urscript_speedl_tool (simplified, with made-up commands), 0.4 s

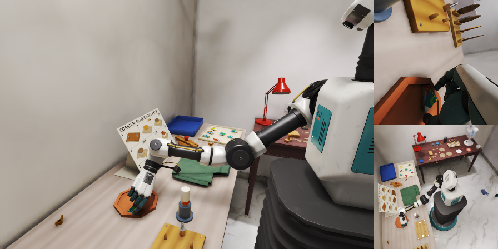R -175 560 623, -50 87 -3, 7 0 -100, 31, tips 14 15 124, 15 79 125, 6 44 69, -10 40 60, -22 40 55. Base. Camera 588, 1 34 94, 100 -4 0

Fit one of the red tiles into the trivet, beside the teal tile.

speedl(in_tool([0.001, 0.008, -0.002, 0.00, 0.00, 0.00]), a=5)
rq_move(170)
set_thumb([0.000, 0.000, 0.000])
set_index([0.000, 0.000, 0.000])
set_middle([0.000, -0.004, 0.008])
set_ring([0.000, 0.002, 0.011])
set_little([0.002, -0.002, 0.006])
set_base([0.000, 0.000, 0.000])
